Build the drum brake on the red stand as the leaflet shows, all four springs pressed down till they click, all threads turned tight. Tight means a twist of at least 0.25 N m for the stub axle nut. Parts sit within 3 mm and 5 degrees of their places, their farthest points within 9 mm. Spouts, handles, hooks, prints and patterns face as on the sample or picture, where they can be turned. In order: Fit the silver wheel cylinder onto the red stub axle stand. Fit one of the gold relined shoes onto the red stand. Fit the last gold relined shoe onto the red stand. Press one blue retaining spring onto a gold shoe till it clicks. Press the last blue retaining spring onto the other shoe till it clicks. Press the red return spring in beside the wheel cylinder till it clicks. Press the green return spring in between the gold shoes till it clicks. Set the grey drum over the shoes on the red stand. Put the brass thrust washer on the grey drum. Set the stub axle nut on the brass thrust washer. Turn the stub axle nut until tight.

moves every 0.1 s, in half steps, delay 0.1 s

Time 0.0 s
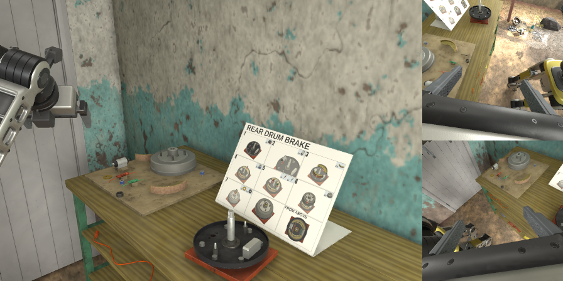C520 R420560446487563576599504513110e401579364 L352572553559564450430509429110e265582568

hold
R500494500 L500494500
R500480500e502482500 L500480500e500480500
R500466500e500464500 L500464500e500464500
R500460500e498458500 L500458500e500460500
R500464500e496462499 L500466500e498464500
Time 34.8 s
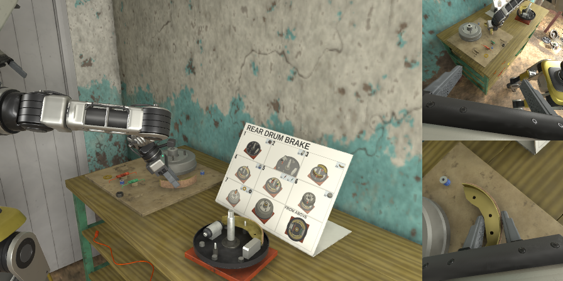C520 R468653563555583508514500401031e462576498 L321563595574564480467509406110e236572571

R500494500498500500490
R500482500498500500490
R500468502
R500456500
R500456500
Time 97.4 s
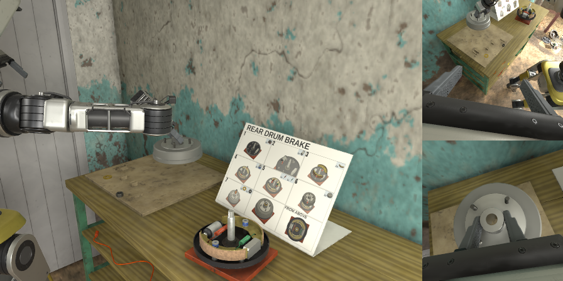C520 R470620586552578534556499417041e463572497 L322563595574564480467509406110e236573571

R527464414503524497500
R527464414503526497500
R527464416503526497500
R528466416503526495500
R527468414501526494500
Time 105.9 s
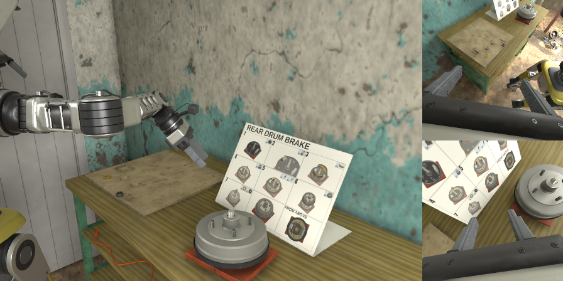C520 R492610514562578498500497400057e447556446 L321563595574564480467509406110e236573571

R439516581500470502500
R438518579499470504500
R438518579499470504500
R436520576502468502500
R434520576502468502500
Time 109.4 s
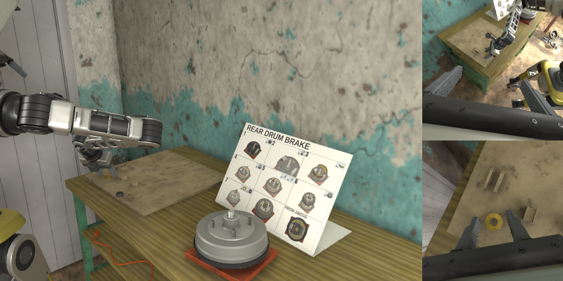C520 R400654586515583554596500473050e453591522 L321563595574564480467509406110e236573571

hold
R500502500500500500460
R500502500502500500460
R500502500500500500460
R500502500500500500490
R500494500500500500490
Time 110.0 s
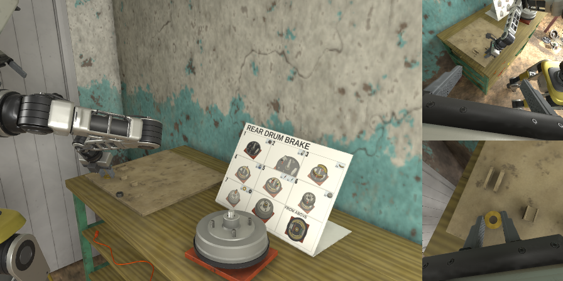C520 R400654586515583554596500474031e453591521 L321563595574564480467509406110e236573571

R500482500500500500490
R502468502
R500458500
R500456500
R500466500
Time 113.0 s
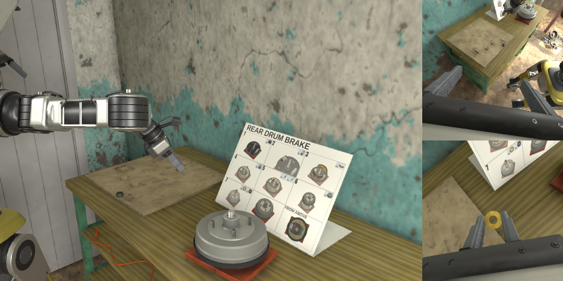C520 R479625530555583510518500402031e454556456 L321563595574564480467509406110e236573571

R562490421498532500500
R560490421498532498500
R558490421500532498500
R555490418500532500500e476494470
R553490415500532500500
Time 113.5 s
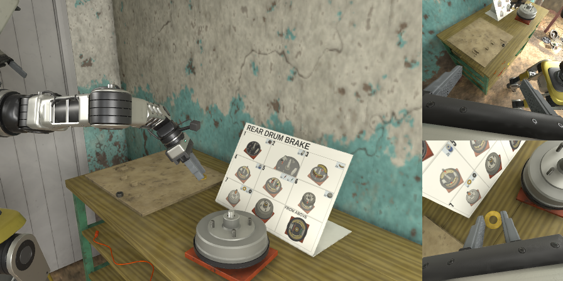C520 R496622509556583493487500401031e447553447 L321563595574564480467509406110e236573571

R551490415500532500500
R548490412500532500500
R544492411500532500500
R542492411498532500500
R536494408498532500500e487504485
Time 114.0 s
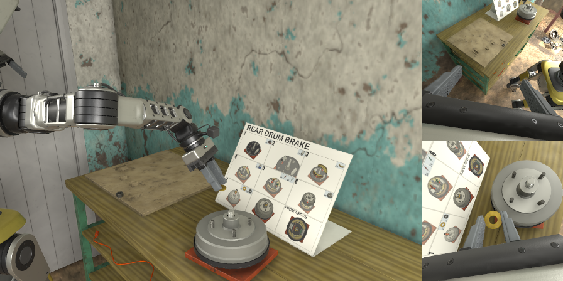C520 R509619485551583477458500409031e442550442 L321563595574564480467509406110e236573571

R530494408500530500500
R518496416500526500500
R507498428500524500500
R498502451500518498500
R494504472500510500500
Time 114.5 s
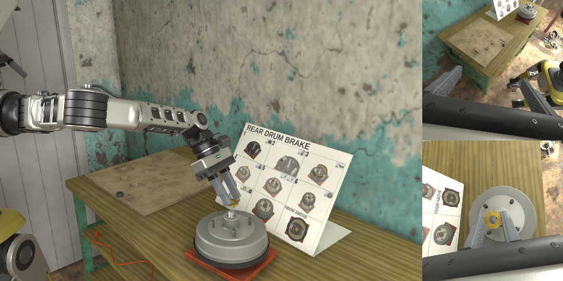C520 R514619464544583465438500422031e438550438 L321563595574564480467509406110e236573571

R496504489498504500500
hold
R500500500500500500500
hold
R500500500
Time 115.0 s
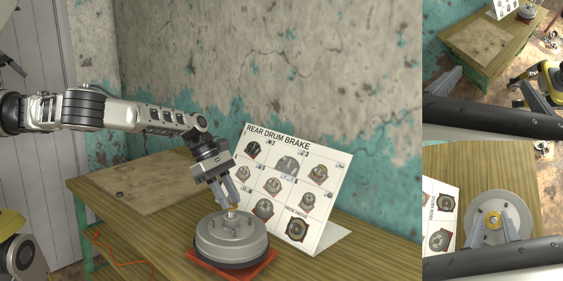C520 R513619462543583464436500423031e437550438 L321563595574564480467509406110e236573571

R500506502
R500512502
R500514500
R500514500
R500514500
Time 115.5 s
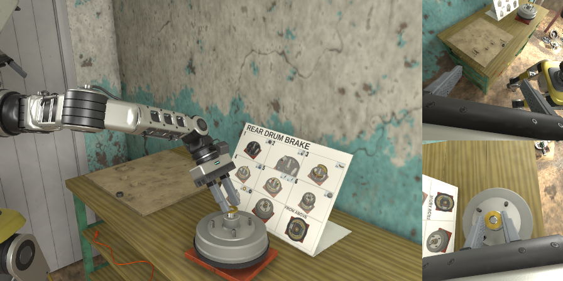C520 R513622462543583464436500423031e438551438 L321563595574564480467509406110e236573571

R500514500
R500514500
R500514500
hold
hold
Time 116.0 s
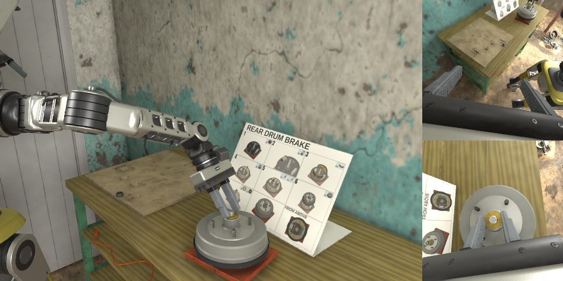C520 R513626462543583464436500423031e439552439 L321563595574564480467509406110e236573571

R500500500
hold
R500500500500500500513
hold
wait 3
R492490508
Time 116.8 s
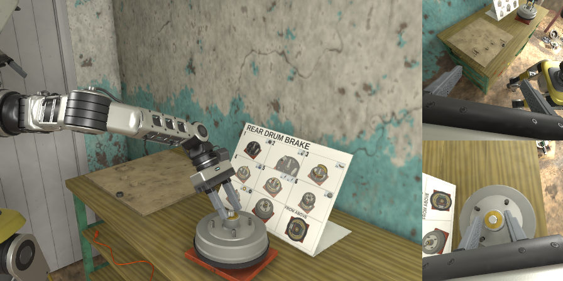C520 R513626462543583464436500423044e439552439 L321563595574564480467509406110e236573571

R483482521500498502500
R471486539499486506500e495496497
R459496555498474510500e493496494
R454502562497468512500e497496497
R452506561497466512500
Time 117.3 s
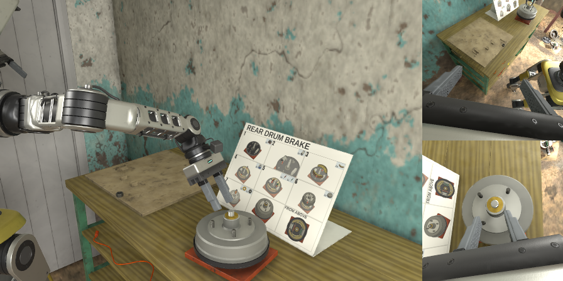C520 R506623472543585469447496415044e438550438 L321563595574564480467509406110e236573571

R452508559495466511500
R452508559495468511500
R452508559497468512500
R452510559497468512500
R451510557497468512500
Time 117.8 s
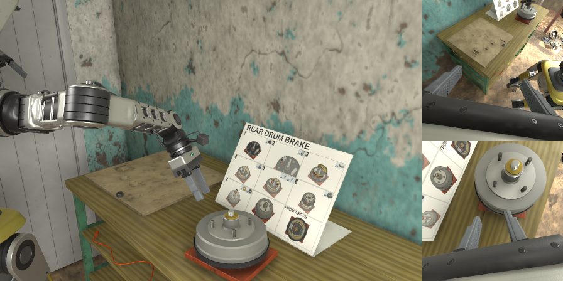C520 R492625488543588480477489403044e440549440 L321563595574564480467509406110e236573571

R451510557497466514500e512508509
R451510557497466514500
R449510556497468512496
R447512556497468512500
R447512556497468512500
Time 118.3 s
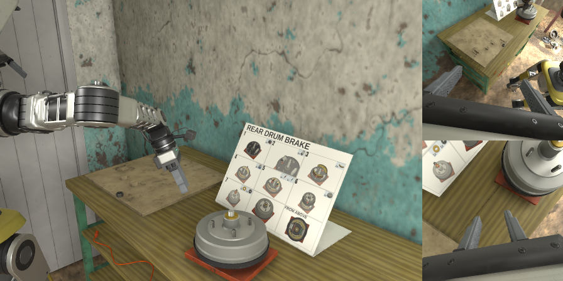C520 R478628504537592489509485402040e444550445 L321563595574564480467509406110e236573571

R449512554497466512500
R449512554497466512500
R445512554497468514500
R445512554495468513500
R446512552495466511500
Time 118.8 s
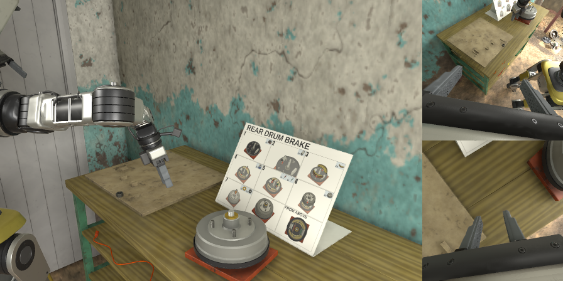C520 R463631518528596497541485410040e452553454 L321563595574564480467509406110e236573571

R444512551497466512500e527526537
R442512549497468512500
R442512549497468512500
R443514547497468512500
R441514546497468514500
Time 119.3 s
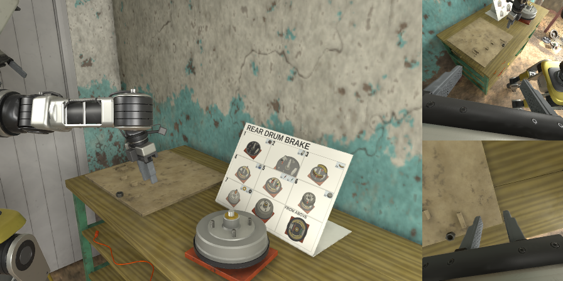C520 R447634532518598501569488428040e459560467 L321563595574564480467509406110e236573571

R439514544497468514500
R438514542497466512500
R437514537497466512500
R436516533497468512500
R441516526498472510500
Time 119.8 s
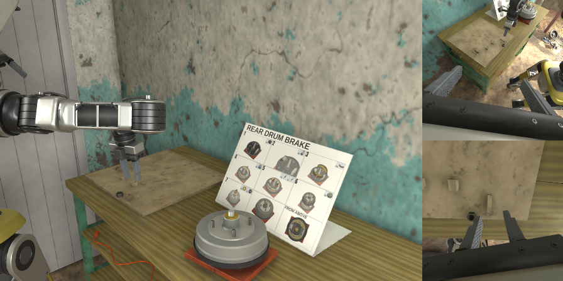C520 R430638543506600501588495454040e463568484 L321563595574564480467509406110e236573571

R450516516498476508500
R464514506499482506500
R480510500499490506500
R492506498
hold
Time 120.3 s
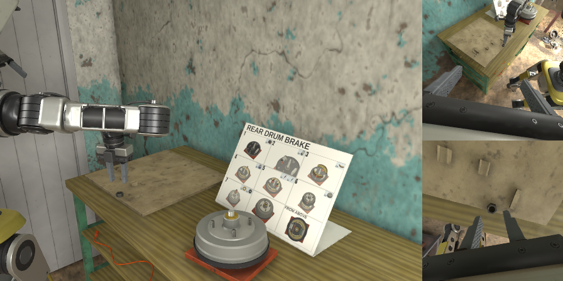C520 R420642546500600500595500469040e463572490 L321563595574564480467509406110e236573571

hold
hold
R502524500
R502546500500502500500
R500550500
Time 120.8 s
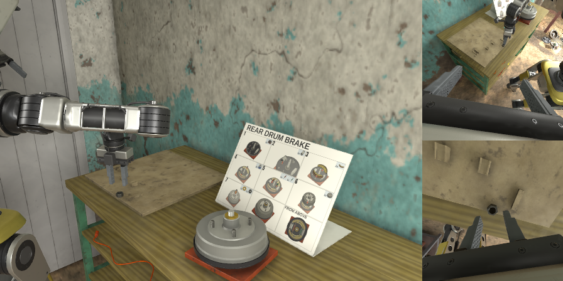C520 R420647546500600500595500469040e463573491 L321563595574564480467509406110e236573571

R500540500
R500530500
R500520500
R500510500
hold
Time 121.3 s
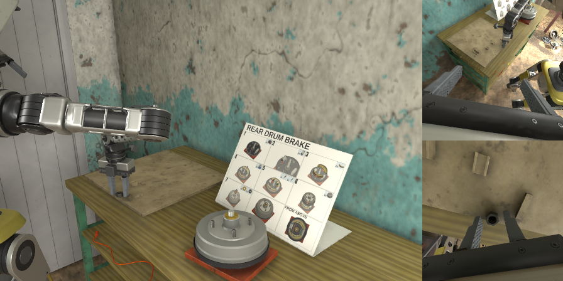C520 R420655546500600500595500468040e463575493 L321563595574564480467509406110e236573571

hold
R500500500500500500460
hold
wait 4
R500498500
R500488500
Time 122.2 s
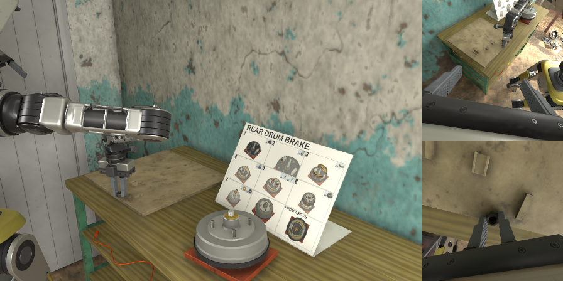C520 R420655546500600500595500468021e463575493 L321563595574564480467509406110e236573571

R500476500
R500464500
R500456500
R500462500
R500474500
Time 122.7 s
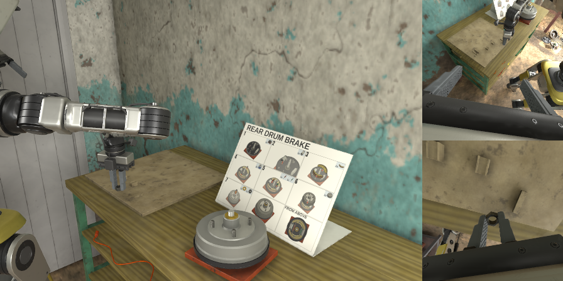C520 R420646546500600500595500468021e463573490 L321563595574564480467509406110e236573571

R500486500
hold
hold
hold
R504488499500494500500
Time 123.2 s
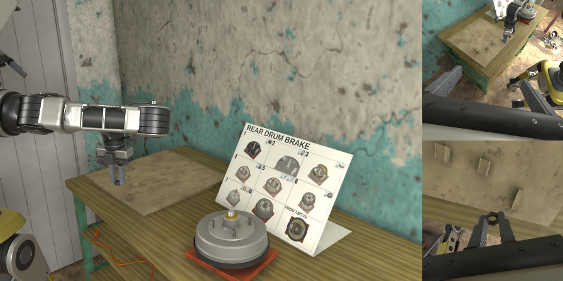C520 R420644546500600500595500468021e463572490 L321563595574564480467509406110e236573571

R516474493500488500500
R538468477500478500500
R556468461500470500500
R564472450500468500500
R565476447500466500500e476462411
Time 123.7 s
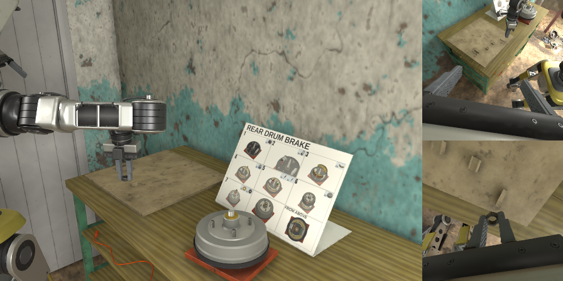C520 R431636538500600500599500490021e461563475 L321563595574564480467509406110e236573571

R565480445500466500500
R566482443500466500500
R566484443498464500500
R564484442498464500500
R564484442500466500500
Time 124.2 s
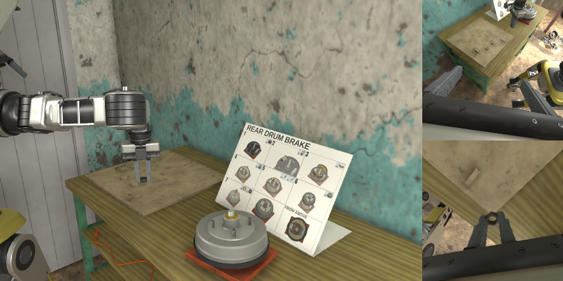C520 R449631523500600500598500522021e452554454 L321563595574564480467509406110e236573571

R564484442500466498500e460484446
R564486440500466498500e463492455
R562486440500466500500
R562486440500464500500
R562486440498464500500
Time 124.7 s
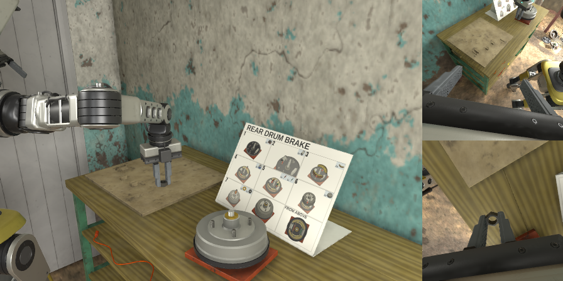C520 R467627507500600501586500552021e442550442 L321563595574564480467509406110e236573571

R562488440498466500500
R564488440500466500500e483506482
R562488440500464500500e487510485
R562488440500464500500e492508490
R562488440498466500500e497506495
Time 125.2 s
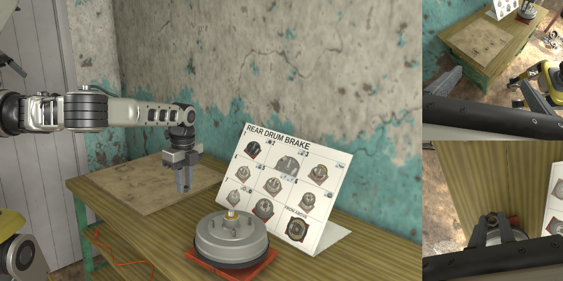C520 R484623490499600500565500576021e438551438 L321563595574564480467509406110e236573571

R562488440498466498500
R562490440500466498500
R561490437500466500500
R561490437498464500500
R560492439498466500500
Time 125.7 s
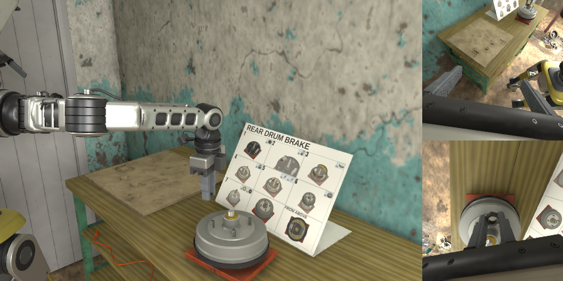C520 R502620473500600500537500593021e440554439 L321563595574564480467509406110e236573571

R555494446500470500500
R545496454500474498500
R532500468498480498500
R518504481498488500500
R508504493
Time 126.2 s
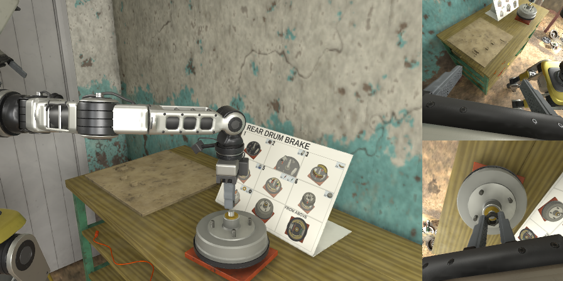C520 R512620463500600500517500599021e444556443 L321563595574564480467509406110e236573571

hold
hold
R500506500e498508498
R500512500e500512498
R500516500
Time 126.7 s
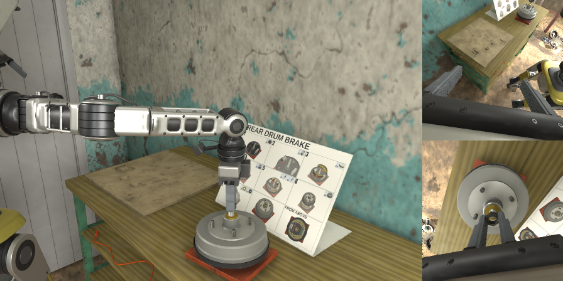C520 R512622463500600500517500599021e444557443 L321563595574564480467509406110e236573571

R500514500
R500514500
R500514500
hold
R502510498
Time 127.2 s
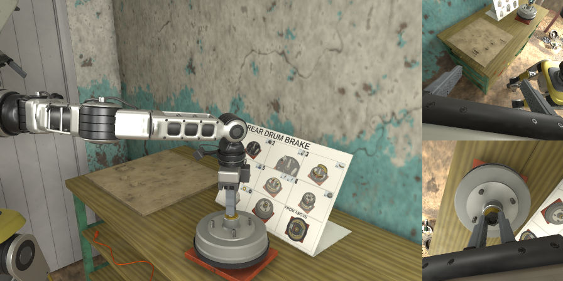C520 R512624463500600500517500599021e444558443 L321563595575564480467509406110e236573571

hold
hold
R502510498500546500500
R502510498500592500500
R502510498500610500500e498496500
R502510498500612500500e498498500
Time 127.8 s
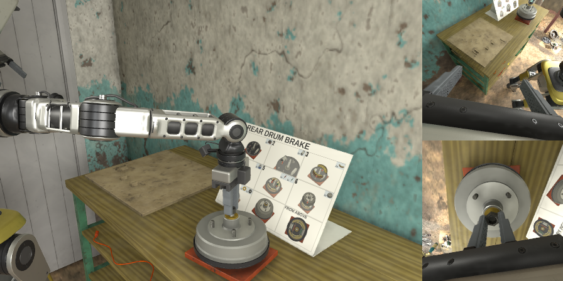C520 R512624463500600500565500576021e444557443 L321563595575564480467509406110e236573571

R502510498500612500500e502494502
R502510498500612500500e501488504
R502510498500612500500e503488505
R502510498500612500500e503490505
R502510498500612500500e501490504
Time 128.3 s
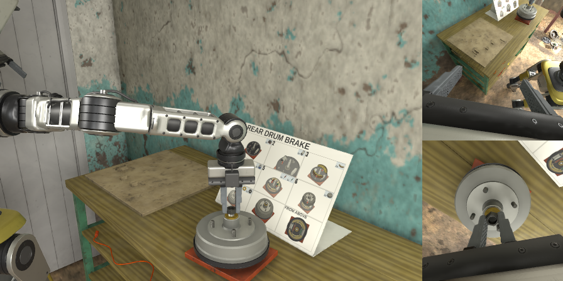C520 R512624463500600500598500482021e445554444 L321563595575564480467509406110e236573571

R502508498500612500500e501490504
R502508498500612500500e503492505
R502508498500614500500e505488507
R502508498500614500500e503488507
R502508498500612500500e503490507
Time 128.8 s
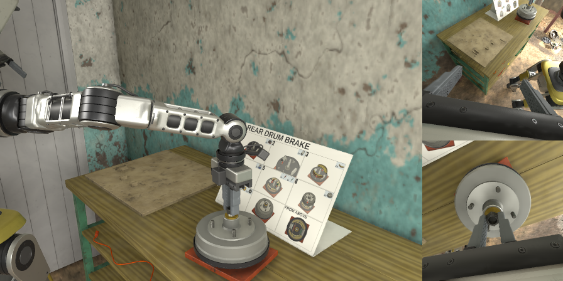C520 R512624463500600500533500406021e445551445 L321563595575564480467509406110e236573571

R502508498500612500500e504488509
R502508498500612500500e504486509
R502508498500612500500e502486509
R502508498500612500500
R502508498500612500500
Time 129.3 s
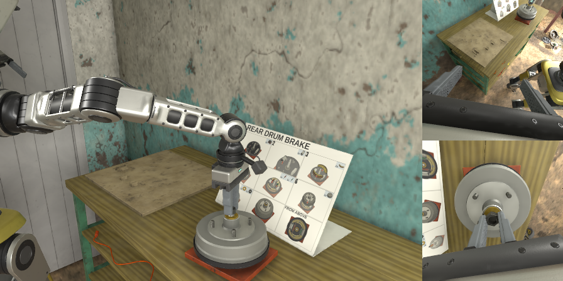C520 R512624463500600500435500424021e446547448 L321563595575564480467509406110e236573571

R502508498500612500500
R502508498500612500500e505488513
R502508498500612500500e504490511
R502508498500612500500
R502508498500614500500
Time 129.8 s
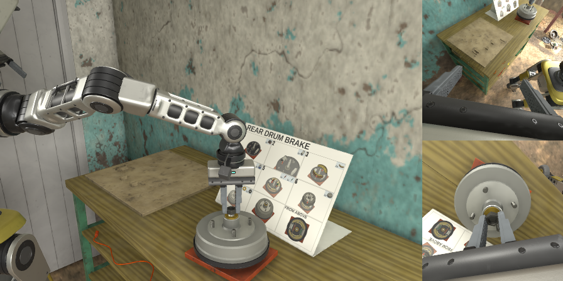C520 R512624463500600500402500518021e447542452 L321563595575564480467509406110e236573571

R502508498500614500500
R502508498500606500500e503488515
R502508498500574500500
R502506498500538500500
R502506498500514500500
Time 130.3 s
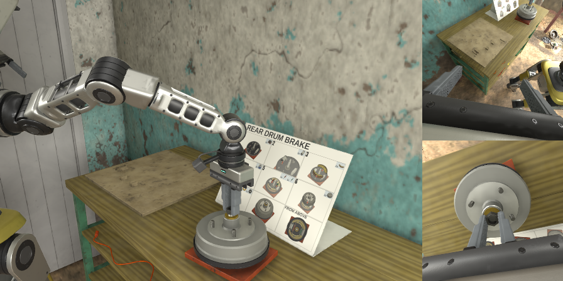C520 R512624463500600500442500581021e448539456 L321563595574564480467509406110e236573571

R502506498500504500500
hold
hold
R502502500
hold
hold
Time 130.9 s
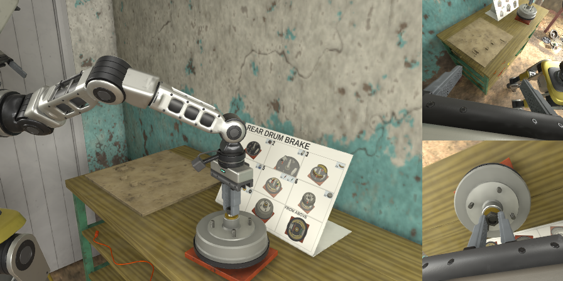C520 R512624463500600500443500582021e448539456 L321563595574564480467509406110e236573571

hold
R500500500
hold
hold
hold
R500500500500500500514
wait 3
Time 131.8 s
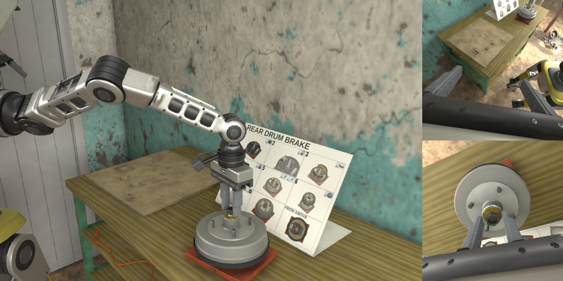C520 R512624463500600500443500582035e448538456 L321563595574564480467509406110e236573571

R500502500500490500500
R502504500500452500500
R502506498500414500500
R500504498500396500500
R500500500500392500500e494520478
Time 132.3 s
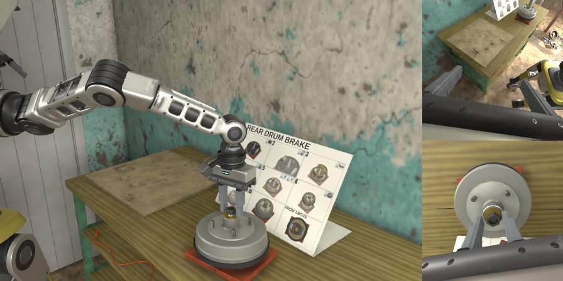C520 R513625463500600500409500541035e447541453 L321563595574564480467509406110e236573571

R500498500500394500500
R500500500500394500500
R500500500500394500500
R500500500500394500500
R500500500500394500500e495520485
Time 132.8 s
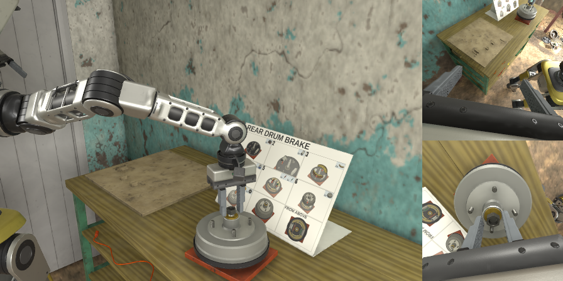C520 R513625463500600500417500445035e446545449 L321563595574564480467509406110e236573571

R500500500500392500500
R500498500500392500500
R500498500500394500500
R500500500500394500500e496518489
R500500500500394500500
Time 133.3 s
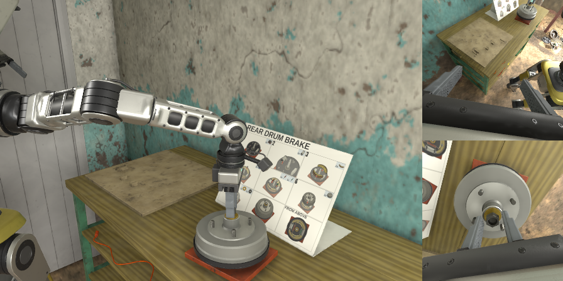C520 R513625463500600500502500400035e445550446 L321563595574564480467509406110e236573571

R500500500500394500500
R500500500500394500500
R500500500500392500500
R500500500500392500500e497514493
R500498500500394500500
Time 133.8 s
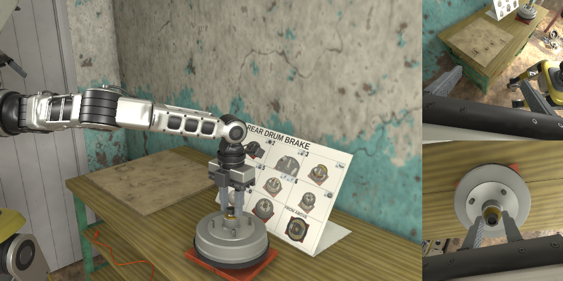C520 R513625463500600500586500449035e445553444 L321563595574564480467509406110e236573571

R500498500500394500500
R500500500500394500500e499518494
R500500502500394502500
R500500500500394502500
R500500500500392500500
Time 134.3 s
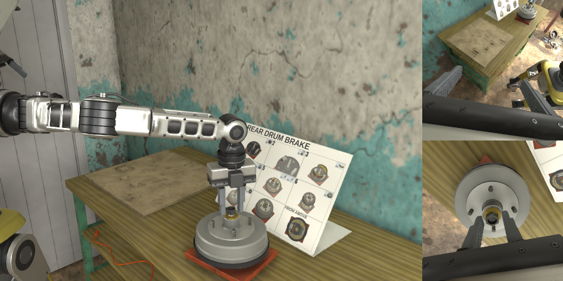C520 R513624463500600500590500545035e444556443 L321563595574564480467509406110e236573571

R498500500500392500500
R500500500500404500500e497514495
R500500500500442500500
hold
hold
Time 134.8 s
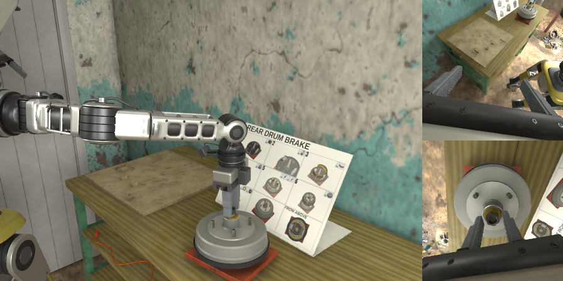C520 R512624463500600500543500590035e444558442 L321563595574564480467509406110e236573571

R500500500500500500465
hold
hold
hold
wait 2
R500500500500548500500
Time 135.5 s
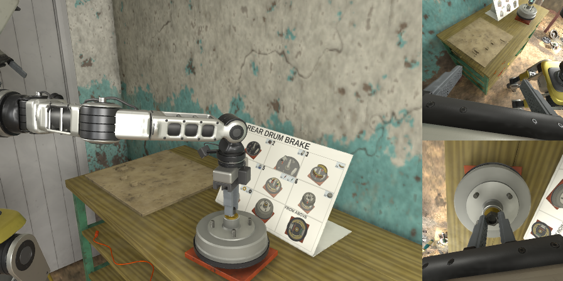C520 R512624463500600500543500590021e444558442 L321563595574564480467509406110e236573571

R500500500500594500500
R500500500500610500500
R500500500500610500500
R500500500500610500500e502494502
R500500500500612500500
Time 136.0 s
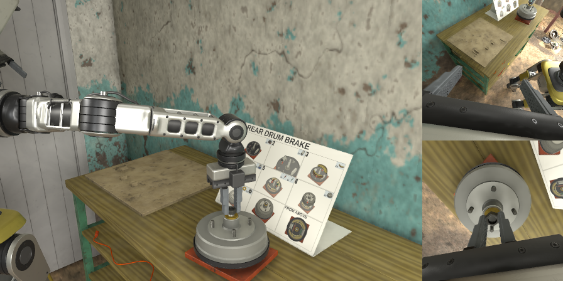C520 R512624463500600500599500516021e444555443 L321563595574564480467509406110e236573571

R500500500500612500500
R502500500500610500500
R502500500500610500500e501492504
R502500500500612500500
R502500500500612500500
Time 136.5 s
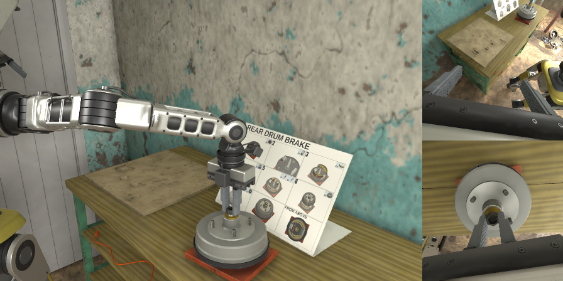C520 R512624463500600500563500422021e445552445 L321563595574564480467509406110e236573571

R502500500500612500500e499490504
R502500500500610500500
R502498498500610500500
R502498498500612500500
R502498498500612500500
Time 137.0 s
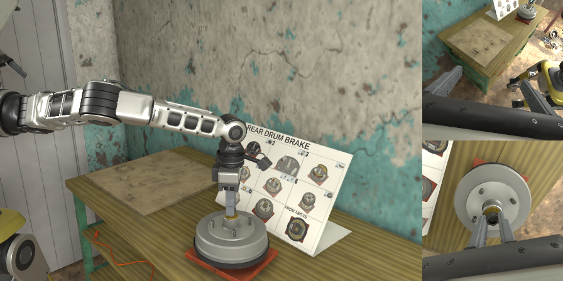C520 R512624463500600500464500407021e445548447 L321563595574564480467509406110e236573571

R502498498500612500500e502486509
R502498498500612500500
R502498498500610500500
R502498498500610500500
R502498498500612500500e503486513
